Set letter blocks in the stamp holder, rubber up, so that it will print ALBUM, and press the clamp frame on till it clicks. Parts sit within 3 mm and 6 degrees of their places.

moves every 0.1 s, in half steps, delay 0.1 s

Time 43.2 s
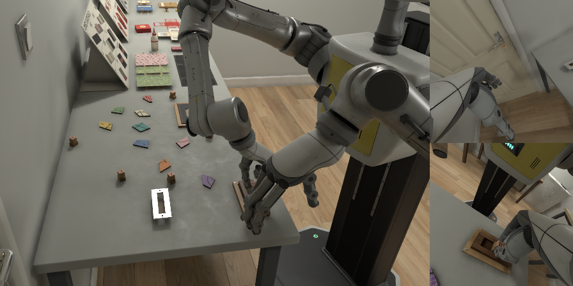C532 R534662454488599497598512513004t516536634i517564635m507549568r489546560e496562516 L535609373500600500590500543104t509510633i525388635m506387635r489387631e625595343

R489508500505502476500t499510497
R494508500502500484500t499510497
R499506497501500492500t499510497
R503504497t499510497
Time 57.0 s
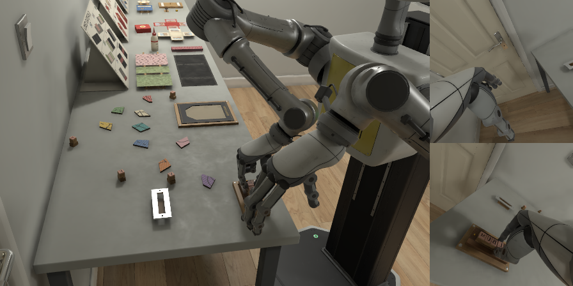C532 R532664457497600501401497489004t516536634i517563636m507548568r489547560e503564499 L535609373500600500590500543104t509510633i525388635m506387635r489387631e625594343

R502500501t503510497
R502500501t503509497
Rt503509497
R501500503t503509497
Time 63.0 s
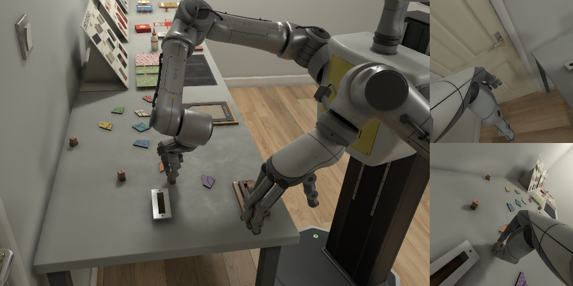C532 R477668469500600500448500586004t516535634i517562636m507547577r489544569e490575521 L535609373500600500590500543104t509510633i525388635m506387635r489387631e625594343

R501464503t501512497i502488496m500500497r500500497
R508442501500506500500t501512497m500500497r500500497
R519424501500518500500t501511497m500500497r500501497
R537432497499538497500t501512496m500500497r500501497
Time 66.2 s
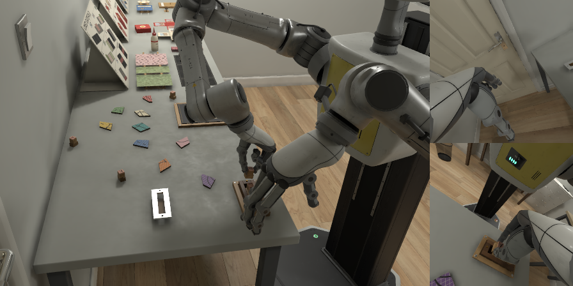C532 R532654462486599497598514515004t516535634i517562636m507549568r489546560e490568529 L535609373500600500590500543104t509510633i525388635m506387635r489387631e625595343

R501508503497506497500t501512496
R499512502497506497500t501512496
R499516502497504497500t501512496
R501516503t501511497
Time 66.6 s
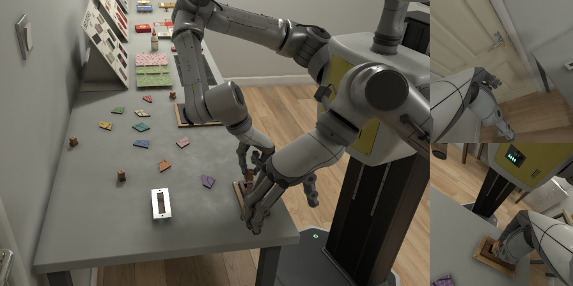C532 R532656462488599496599512512004t516535634i517562636m507549568r489546560e490570531 L535609373500600500590500543104t509510633i525388635m506387635r489387631e625595343

R502516501t501511497
R502514501t501511497
R502510501t501512497
R501506503t501512497
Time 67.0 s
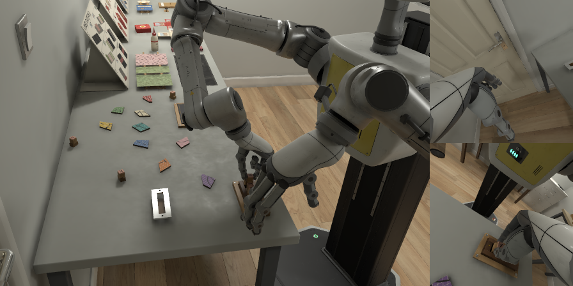C532 R533660461489599496599512511004t516535634i517562636m507549568r489546560e489572530 L535609373500600500590500543104t509510633i525388635m506387635r489387631e625595343

R503504503t501512496
R505504504t501512496
R503504503t501512496
R499504502502500494500t501511497
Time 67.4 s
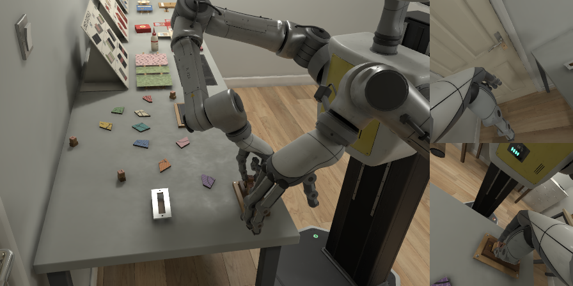C532 R533661461489599496599512511004t516535634i517562636m507549568r489546560e489573530 L535609373500600500590500543104t509510633i525388635m506387635r489387631e625595343

R491504501503500482500t501511497
R489506500502500477500t501511497
R491508501502500484500t501512497
R497508501t501512497
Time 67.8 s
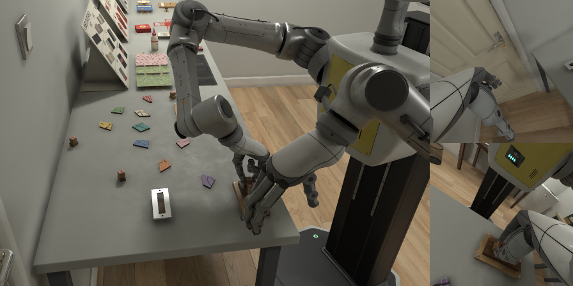C532 R532663461501600498599499511004t516535634i517562636m507549568r489546560e487581531 L534609373500600500590500543104t509510633i525388635m506387635r489387631e625595343

R502506501501500498500t501512496
Rt501512496
R501500503t501512496
Rt501511497
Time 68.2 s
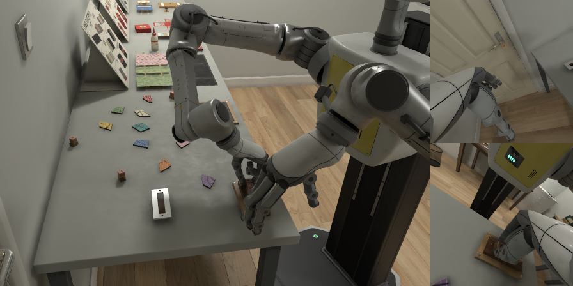C532 R532664461502600498599498511004t516535634i517562636m507549568r489546560e487582531 L535609373500600500590500543104t509510633i525388635m506387635r489387631e625595343

Rt501511497
Rt501511497
Rt500506498i501494498
Rt500501500i500499500
Rt500499500i500501500
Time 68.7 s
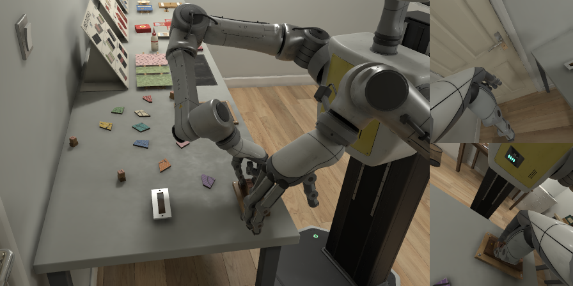C532 R532664461502600498599498511005t516535634i517563636m507549568r489546560e487582531 L535609373500600500590500543104t509510633i525388635m506387635r489387631e625595343

hold
Ri500501500
Rt500499500i500501500
Rt499496500i499505500
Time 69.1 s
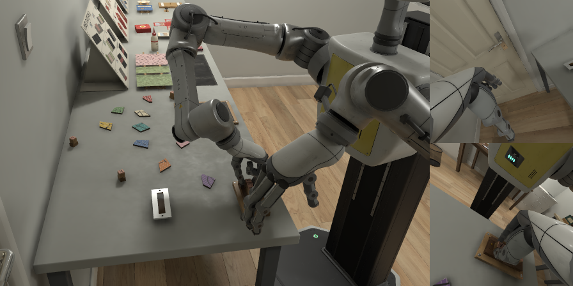C532 R532664461502600498599498511007t516533634i517564636m507549568r489546560e487582531 L535609373500600500590500543104t509510633i525388635m506387635r489387631e625595343

Rt499493500i499509499m500499505r500498505
Rt499495500i499507500m500499504r500499506
Rt500498500m500499508r500499506
Rt500501500m500500505r500499506
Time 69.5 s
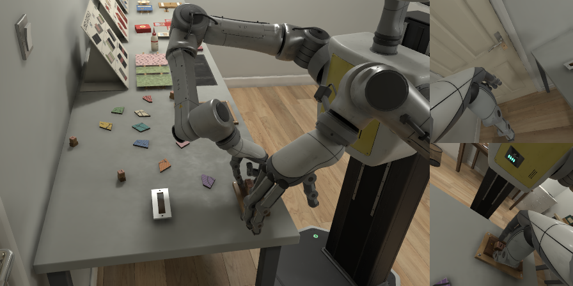C532 R532664461502600498599498511016t515527634i516572636m507547572r489545565e487582531 L535609373500600500590500543104t509510633i525388635m506387635r489387631e625595343

Rm500501505
R501490503m500500502r500499503
R501470503t500501500m500500502
R501454503m499500502r500500501
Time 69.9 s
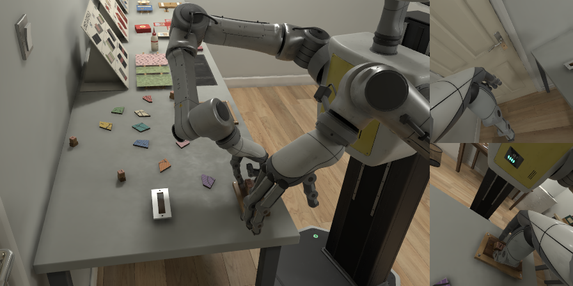C532 R532663461502600498599498511015t515529634i516573636m507547577r489544570e487581531 L535609373500600500590500543104t509510633i525388635m506387635r489387631e625595343

R501446503m499500502
R501454503m500500502
R501474503
Rm500500501
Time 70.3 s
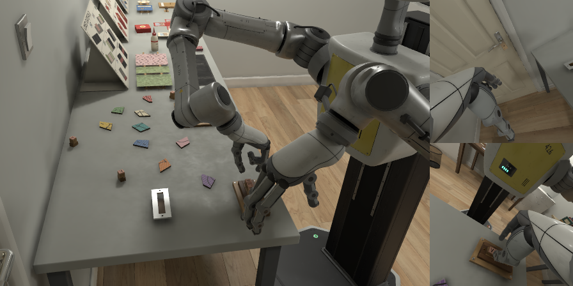C532 R532653461502600498599498511015t515529634i516573636m507547580r489544571e488575533 L535609373500600500590500543104t509510633i525388635m506387635r489387631e625595343

hold
hold
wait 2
Rt499497501i500504501m500500504
Rt497486502i501516502m499502519
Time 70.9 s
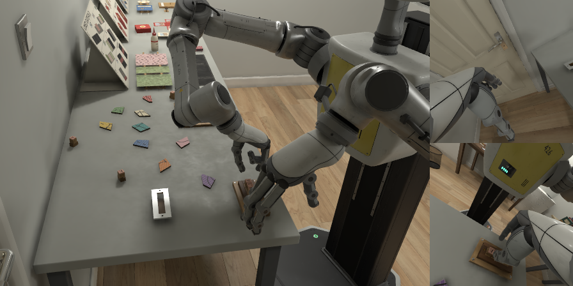C532 R532653461502600498599498511016t515529634i516574636m507547581r489544571e488575533 L535609373500600500590500543104t509510633i525388635m506387635r489387631e625595343

Rt495472501i504528501m498521543
Rt495468499i508533498m499555549
Rt496474497i507523497m499556533
Ri505512497m502544511
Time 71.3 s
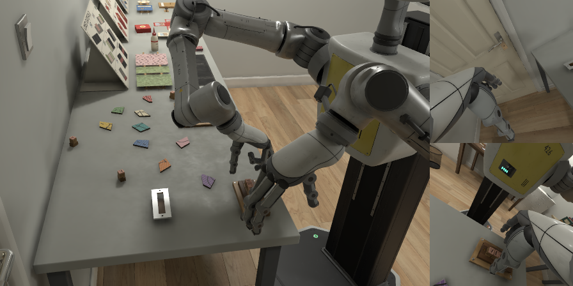C532 R532653461502600498599498511079t510499635i522606637m505581631r489544571e488575533 L535609373500600500590500543104t509510633i525388635m506387635r489387631e625595343

Rm502520501
hold
R499498502t500502501i501496501m501497500
R484496496t501505501i500492501m500491500
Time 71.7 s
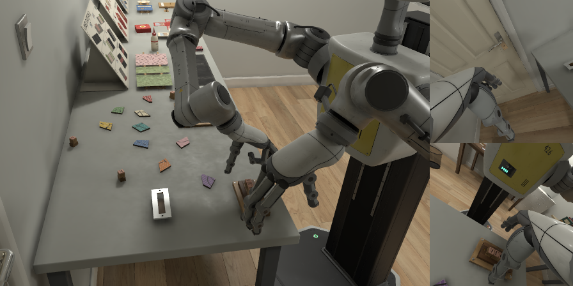C532 R532653461502600498599498511104t509490633i525612635m507612635r489544571e488575533 L535609373500600500590500543104t509510633i525388635m506387635r489387631e625595343

R464494488500498500500t501509501i500490501m500489500
R440492477t502510500i500490500m500489500
R423490471501498503500i500490500m500489500
R410488466501496503500i500490500m500489500
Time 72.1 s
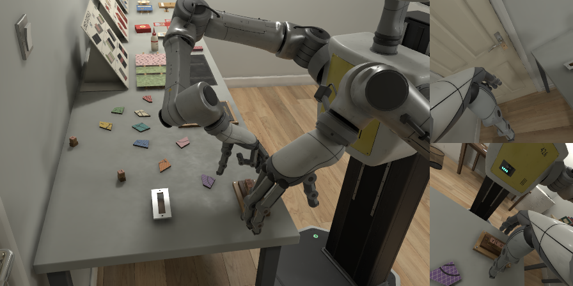C532 R522652457503600498599498512082t510501636i525600636m507599635r489544571e488576532 L535609373500600500590500543104t509510633i525388635m506387635r489387631e625595343

R404488461501496503500t500502499i500489500m500495500
R400494459501496503500t501505500i500496500m500495500
R400502459500496504500t501509500i500496500m500496500
R399512461500496504500t502511500
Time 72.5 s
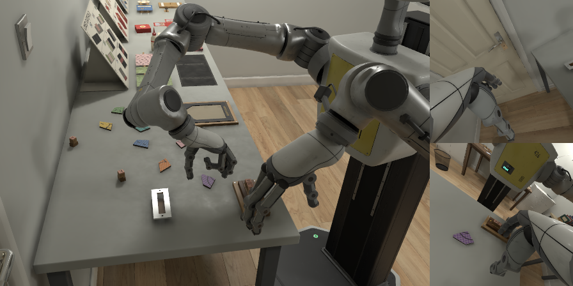C532 R501650449503600500599498515068t511505634i525589636m507590635r489544571e488580524 L535609373500600500590500543104t509510633i525388635m506387635r489387631e625594343

R401518462500496504500t500503500i500496500m500497500
R414516467i500499500m500499500
R430512471500498504500t500501500
R450510481t500503500i500499500m500499500
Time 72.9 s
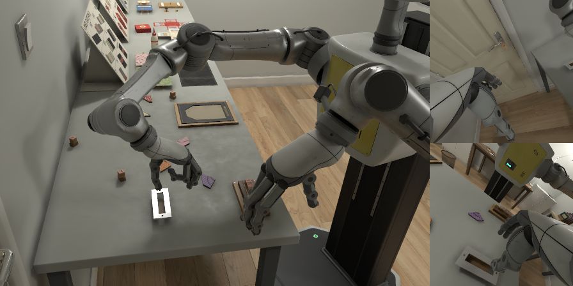C532 R481653441502600500598498517060t512511634i525587636m507586635r489544571e491588509 L534609373500600500590500543104t509510633i525388635m506387635r489387631e625594343

R468506488t500508499i500497499m500497499r500500499
R484502496499498504500t500502500i500501500m500501500r501500500
R496500500499498504500i500502500
Rr500500501
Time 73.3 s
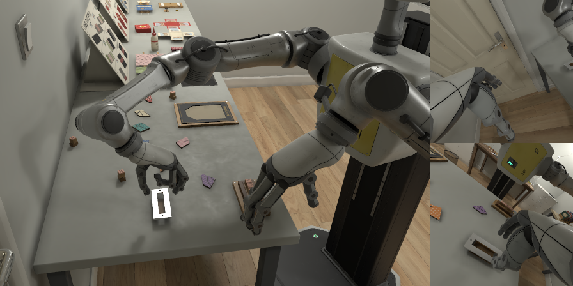C532 R475655439501600500598499518054t513516634i525586635m507586635r489544571e495595500 L535609373500600500590500543104t509510633i525388635m506387635r489387631e625594343

R501498503
hold
hold
hold
hold
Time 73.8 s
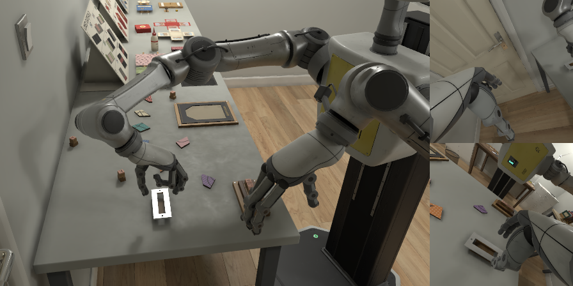C532 R475655438500600500598500519057t513514634i525587635m507587635r489544571e495594500 L535609373500600500590500543104t509510633i525388635m506387635r489387631e625594343

R502498505
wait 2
R503508510
R502520516
R500532522
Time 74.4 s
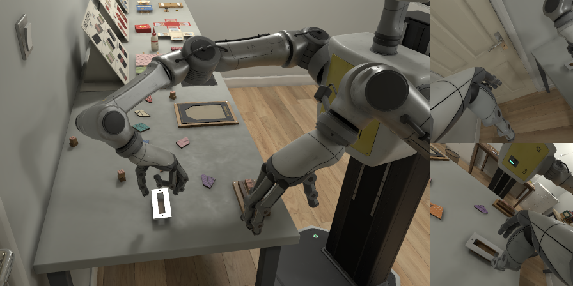C532 R475656439500600500598500519057t513514634i525587635m507587635r489544571e495594501 L535609373500600500590500543104t509510633i525388635m506387635r489387631e625594343

R498540521
R501542515
R502538507
R503528503
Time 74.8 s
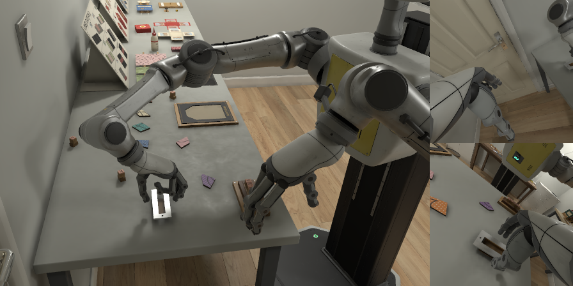C532 R474665442500600500598500518057t513514634i525587635m507587635r489544572e493598504 L535609373500600500590500543104t509510633i525388635m506387635r489387631e625594343

R503516503
R502508505
hold
hold
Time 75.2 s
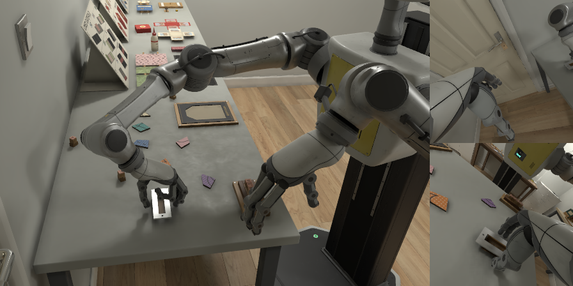C532 R474669442500600500598500519057t513514634i525587635m507587635r489544572e494601503 L535609373500600500590500543104t509510633i525388635m506387635r489387631e625594343

hold
R501500503
R499500502
hold
hold
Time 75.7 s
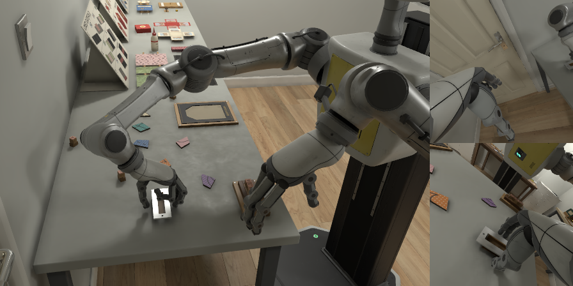C532 R474669442500600500598500518057t513514634i525587635m507587635r489544572e494601503 L535609373500600500590500543104t509510633i525388635m506387635r489387631e625594343

hold
Rt501504500i500497500m500496500
Rt501505500i500495500m500495500
Rt501505500m500495500
Rt501504500i500495500m500495500
Rt501504500i500495500m500495500
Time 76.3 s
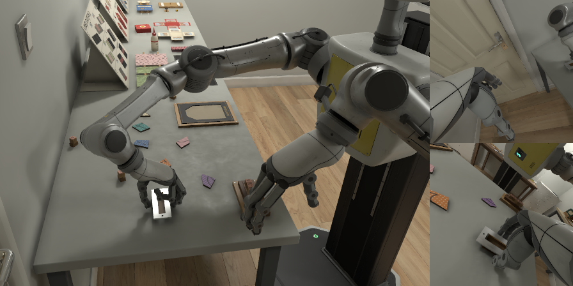C532 R474669442500600500598500518047t513519634i525583636m507582635r489544572e494601503 L535609373500600500590500543104t509510633i525388635m506387635r489387631e625594343

Rt501504500i500495500m500495500
Rt501504500i500495500m500495500
Rt500501500i500499500m500499500
Rt500506499i500498499m500497499r500500499
Rt501512498i500496499m500495498r500500497
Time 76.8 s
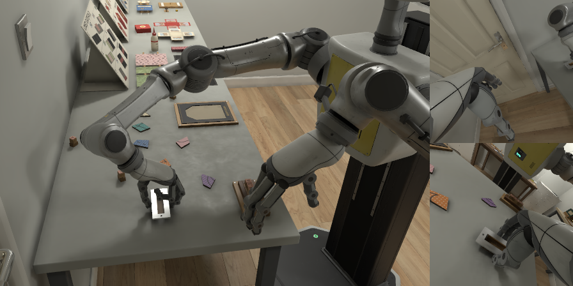C532 R474669442500600500598500518041t514521634i526578635m507578636r489544571e494601503 L535609373500600500590500543104t509510633i525388635m506387635r489387631e625594343

Rt501514498i499494499m500494498
Rt501513498r500500497
R503486503t501514498i499493499m499493498r500500497
R503466503t501513498r500500497
R511444504t501513497r500500497e499464504 Le496502500
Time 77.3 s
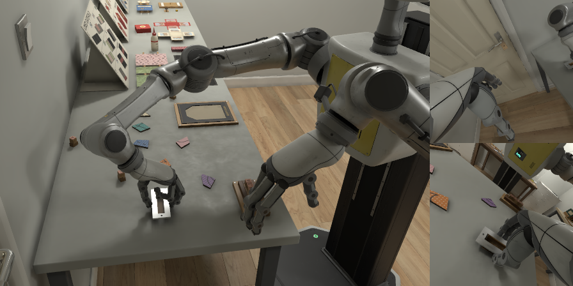C532 R474668442500600500598500519040t514522634i525578635m507578635r489544567e494601503 L535609373500600500590500543104t509510633i525388635m506387635r489387631e625594343

R529430507501500498500t501514497r500501497e494448515
R556438515502500494500t501514497m500493498r500501497e489450530
R586462520502500488500t501513498r500501497e486464542
R607482524501500485500t501513498r500501497
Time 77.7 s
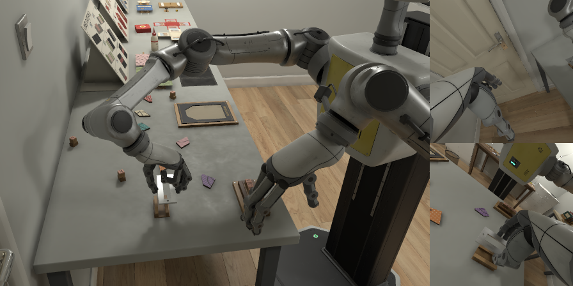C532 R480656443501600501598499519039t514522634i525578635m506578635r489545564e492590508 L535609373500600500590500543104t509510633i525388635m506387635r489387631e625594343

R615492525502500484500t501513498
R615494525502500484500t501514498r500501499
R613498524502500484500t501514497r500501499
R613504524502500484500t501514497
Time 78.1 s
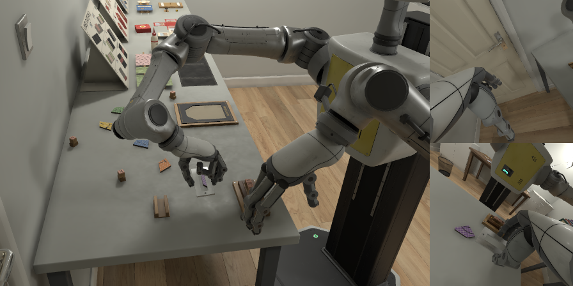C532 R503653447510599502598489519040t514522634i525578635m507578635r489546561e489585518 L535609373500600500590500543104t509510633i525388635m506387635r489387631e625595343

R615508525504500484500t500514497e494512515
R605508523503500486500t500513498e496512509
R589506519501500485500t500513498e497518503
R569506516t500513498
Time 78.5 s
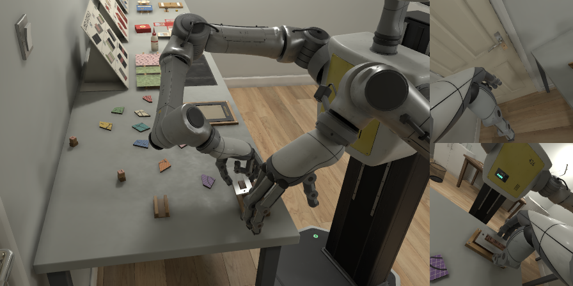C532 R527655452519598504596480519039t514522634i525578635m507578635r489547560e488586522 L535609373500600500590500543104t509510633i525388635m506387635r489387631e625594343

R547504512501502492500t500514497
R527504508t500514497
R513500505500500496500t500514497
Rt500514497
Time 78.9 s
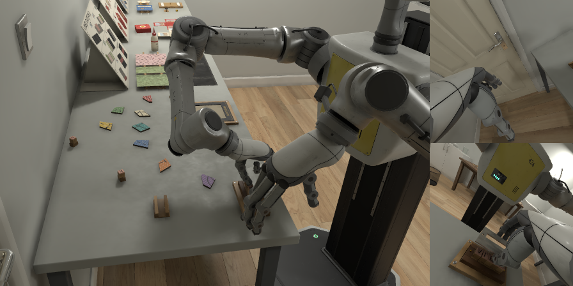C532 R538656454525597505595475518039t514522634i525578635m507578635r489547560e487588522 L535609373500600500590500543104t509510633i525388635m506387635r489387631e625594343

Rt500514498
Rt500514498
Rt500514498
Rt500514497
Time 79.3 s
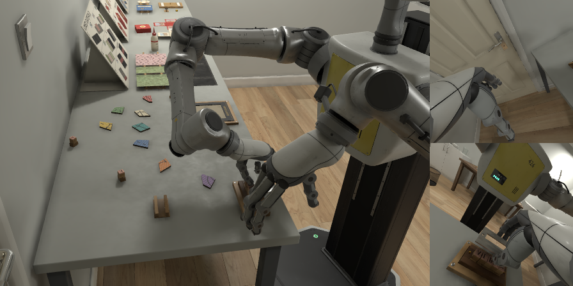C532 R538656454526597505595474518040t514522634i525578635m507578635r489547560e487589522 L535609373500600500590500543104t509510633i525388635m506387635r489387631e625594343

Rt500514497
Rt500514497
Rt500514497
R500500500t500514497
Rt500514497
R501498503t500514497
Rt500513497
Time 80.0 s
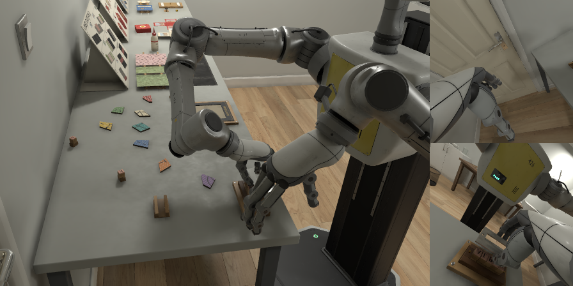C532 R538656454526596505595474518039t514522634i525578635m507578635r489547560e487589522 L535609373500600500590500543104t509510633i525388635m506387635r489387631e625594343

Rt500513497
Rt500514498
Rt499514498
Rt499514498
Rt499514497
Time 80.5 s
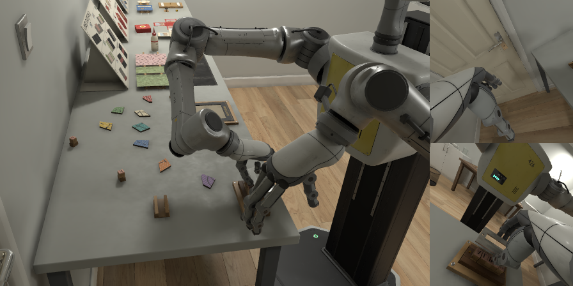C532 R538656454526597505595474518040t514522634i525578635m507578635r489547560e487589522 L535609373500600500590500543104t509510633i525388635m506387635r489387631e625594343

R499500502t499514497m500493498
R489500500504498501500t499514497
R477502498507498503500t499514497
R472508496511498500500t499514497
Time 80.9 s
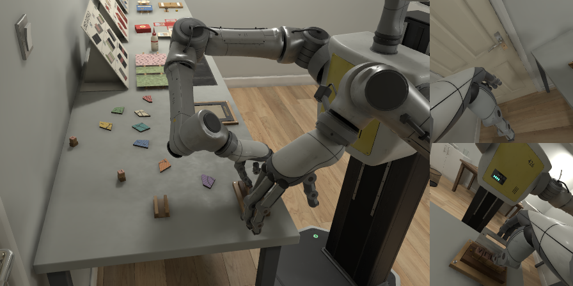C532 R536656454525597507595474518039t514522634i525578635m507578635r489547560e488589522 L535609373500600500590500543104t509510633i525388635m506387635r489387631e625594343

R474514494510496495500t499514497
R482516497507498494500t499514497
R491516501t499514497
R497512503501500498500t499514497
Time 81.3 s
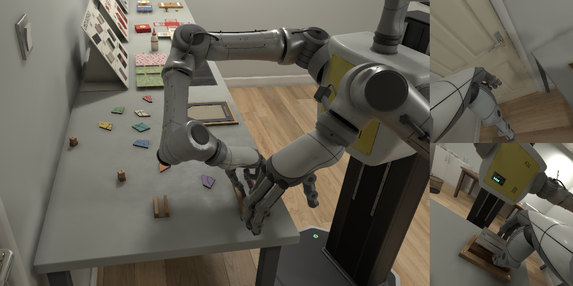C532 R532659453528595513594470518039t514522634i525578635m507578635r489547560e488592517 L534609373500600500590500543104t509510633i525388635m506387635r489387631e625594343

R499508502t499514497
R501506503t499514497
R501504503499500502500t499513497
R505502504499500504500t499513497
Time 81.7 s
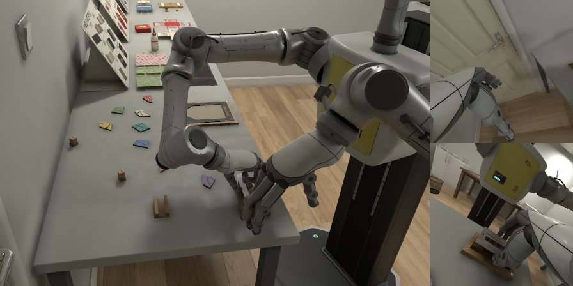C532 R531661453529595513593469518039t514522634i525578635m507578635r489547560e488594517 L535609373500600500590500543104t509510633i525388635m506387635r489387631e625594343

R508500507496500505500t499514498
R509500510493500512500t499514498
R510502508488502521500t499514498
R509504505486502527500t499514497
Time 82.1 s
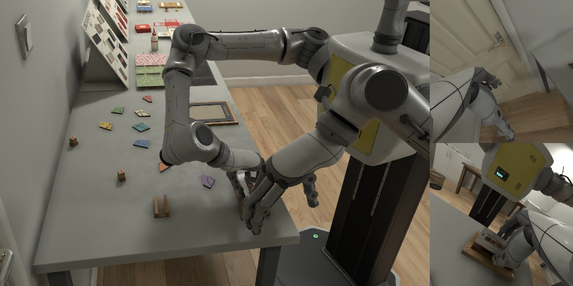C532 R533662453520598508596479519040t514522634i525578635m507578635r489547560e488590519 L535609373500600500590500543104t509510633i525388635m506387635r489387631e625594343

R507504505487502527500t499514497
R505500504493500519500t499514497
Rt499514497
Rt499513497
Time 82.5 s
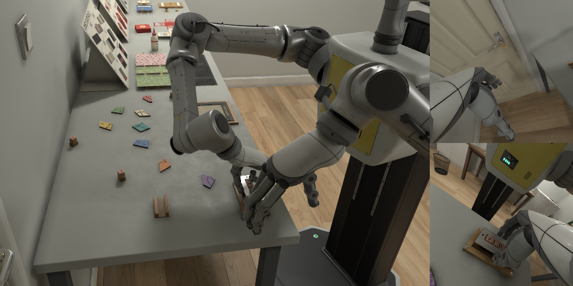C532 R533663453506600503598494519039t514522634i525578635m507578635r489547560e488585520 L535609373500600500590500543104t509510633i525388635m506387635r489387631e625594343

R499500502t499514497
Rt499514497
Rt499514498
Rt499513498
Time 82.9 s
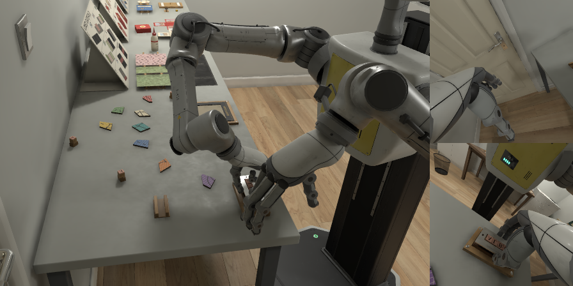C532 R533663453506600503598493519039t514522634i525578635m507578635r489547560e488585520 L535609373500600500590500543104t509510633i525388635m506387635r489387631e625594343

R503502503498500506500t499513498
R503504503496500511500t499514497
R501506503496500509500t499514498
R501506503498500506500t499514497m500494499
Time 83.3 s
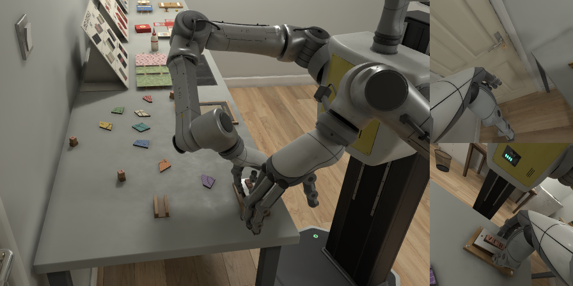C532 R533664453501600501598498519039t514522634i525578635m507577635r489547560e489583520 L535609373500600500590500543104t509510633i525388635m506387635r489387631e625594343

R501506503t499514498
R501506503499500502500t497508498i500494499m500496499
R501508503t500509498
Rt500509498m500496499
